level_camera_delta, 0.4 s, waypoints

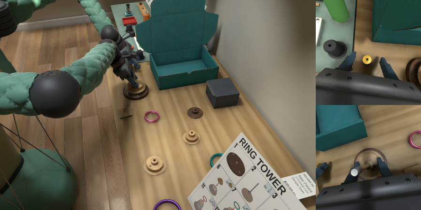R -124 750 982, 49 87 8, 15 0 -99, 50. L -129 781 1186, 58 81 4, 8 0 -100, 70. Base. Camera 816, -2 68 74, 100 2 0

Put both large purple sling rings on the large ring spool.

R473456479500500500500 L500500500 B500500500
